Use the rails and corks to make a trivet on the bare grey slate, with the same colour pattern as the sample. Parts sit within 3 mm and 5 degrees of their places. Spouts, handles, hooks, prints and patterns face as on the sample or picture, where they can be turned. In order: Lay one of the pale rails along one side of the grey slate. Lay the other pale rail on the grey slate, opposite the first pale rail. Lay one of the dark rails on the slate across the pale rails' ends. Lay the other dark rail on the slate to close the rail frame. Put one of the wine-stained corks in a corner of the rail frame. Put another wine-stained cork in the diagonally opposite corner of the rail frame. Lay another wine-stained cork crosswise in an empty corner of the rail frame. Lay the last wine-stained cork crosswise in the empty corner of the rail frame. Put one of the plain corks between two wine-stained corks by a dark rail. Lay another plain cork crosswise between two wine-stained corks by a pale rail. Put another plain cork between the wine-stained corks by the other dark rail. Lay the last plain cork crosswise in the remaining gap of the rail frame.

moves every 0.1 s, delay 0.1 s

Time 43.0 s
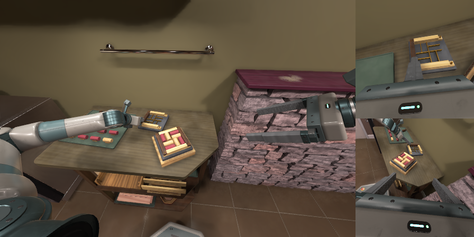C541 R563570323442564550560492579128e652587259 L442630396519566573597500475000e355579307

hold
hold
L496531497
L495532498
L494533498
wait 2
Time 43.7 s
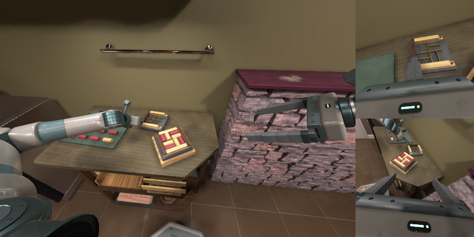C541 R563570323442564550560492579128e652587260 L441630397519566573597500475000e354579307

hold
hold
hold
hold
L496533497
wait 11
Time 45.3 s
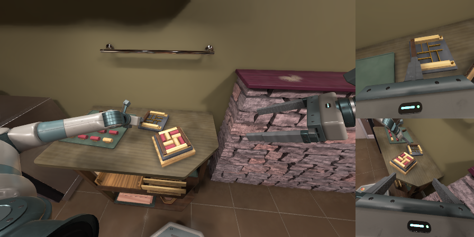C541 R563570323442564550560492579128e652587260 L441630397519566573597500475000e354578307

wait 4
L498515497
L498499496
L496488498493498502500
L491480500495497501500
L474473503498494500500
L455473505500492500532
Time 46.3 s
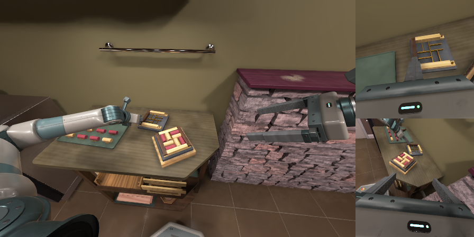C541 R564569322442565550560492579128e653586257 L440628394517570569597500477000e355576306

L439482509500489500500
L430490512500488500500e481477473
L426497513500488500500e482478472
L424499513500488500500e484479473
L424499512500488501500
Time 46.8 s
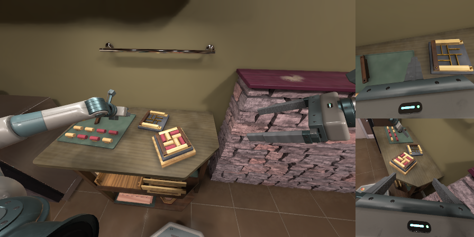C541 R563569322442565550560492579128e653586258 L418621398507571570600499490000e348568297

L424499512500487501500
L425499512500487500500
L425499512501487500500
L424501512501487500500
L426503511501488501500
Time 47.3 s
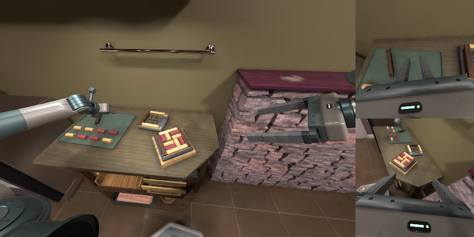C541 R563570322442565550560492579128e653587257 L388621404495571570600499508032e343561287

L433510510500488501500
L443517508500490500500
L460521505500492500500
L477520503
L490514501
